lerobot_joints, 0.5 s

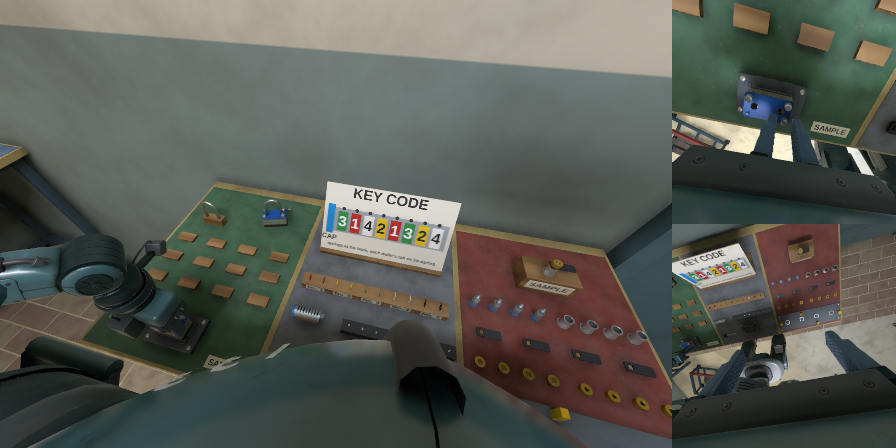R joints 161 46 -122 98 -42 108 -133, 336 -245 1371, 0 0 -100, 0 -100 0, 110. L joints 87 102 -123 140 61 -67 44, 213 360 919, 0 0 -100, -1 -100 0, 21. Torso joints 485. Base. Head 14 48. Camera 106 19 1411, 65 16 -74, 24 -97 0
{"right_j1.pos": 161.1, "right_j2.pos": 45.9, "right_j3.pos": -121.5, "right_j4.pos": 98.2, "right_j5.pos": -41.6, "right_j6.pos": 108.1, "right_j7.pos": -133.4, "right_grip.pos": 100, "left_j1.pos": 86.8, "left_j2.pos": 101.7, "left_j3.pos": -122.6, "left_j4.pos": 139.9, "left_j5.pos": 61.3, "left_j6.pos": -67.2, "left_j7.pos": 43.5, "left_grip.pos": 19, "t1.pos": 484.5, "forward.pos": 0.0, "left.pos": 0.0, "turn_left.pos": 0.0, "pan.pos": 14.1, "tilt.pos": 48.0}

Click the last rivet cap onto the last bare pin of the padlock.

{"right_j1.pos": 161.0, "right_j2.pos": 45.8, "right_j3.pos": -121.5, "right_j4.pos": 98.2, "right_j5.pos": -41.7, "right_j6.pos": 108.0, "right_j7.pos": -133.5, "right_grip.pos": 100, "left_j1.pos": 90.0, "left_j2.pos": 94.6, "left_j3.pos": -116.8, "left_j4.pos": 136.6, "left_j5.pos": 69.6, "left_j6.pos": -71.8, "left_j7.pos": 44.9, "left_grip.pos": 19, "t1.pos": 484.5, "forward.pos": -0.1, "left.pos": 0.3, "turn_left.pos": 0.0, "pan.pos": 14.0, "tilt.pos": 47.9}
